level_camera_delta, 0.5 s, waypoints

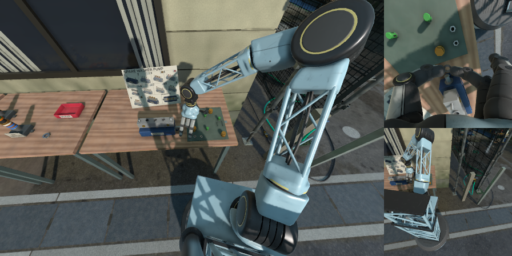R -6 684 520, 0 100 -1, -34 -1 -94, 11, tips 0 -19 158, 30 100 173, 0 15 160, -30 105 172. Base. Camera 1626, 0 82 57, 100 0 0

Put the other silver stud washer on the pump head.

R390450520500457500489t500503499i500499500m500496498r500500500 B500500500
